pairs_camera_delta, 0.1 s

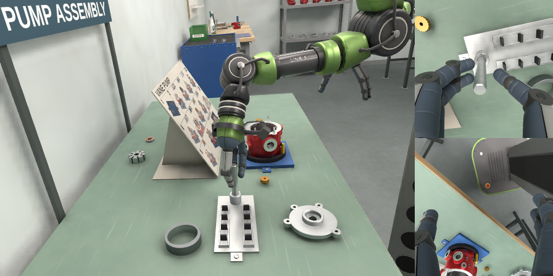R 442 -152 1005, 9 91 41, 71 24 -67, 126, tips 0 -75 146, 12 74 147, -12 74 147. L 62 89 724, 9 90 42, -35 42 -84, 26, tips 0 22 145, 12 -21 147, -12 -21 147. Base. Camera 1319, -9 -91 -41

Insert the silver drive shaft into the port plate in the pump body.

R: position x=+0 y=+0 z=+0 thumb thumb_x=+0 thumb_y=+1 thumb_z=+0 index index_x=+0 index_y=+0 index_z=+0 middle middle_x=+0 middle_y=+0 middle_z=+0 | L: position x=+1 y=+7 z=+3 rotation rx=+0.0 ry=-0.1 rz=+0.1 grip=+1 thumb thumb_x=+0 thumb_y=+0 thumb_z=+1 index index_x=+0 index_y=+0 index_z=+0 middle middle_x=+0 middle_y=-1 middle_z=+0 | base forward=+0 left=+0 turn_left=+0.0
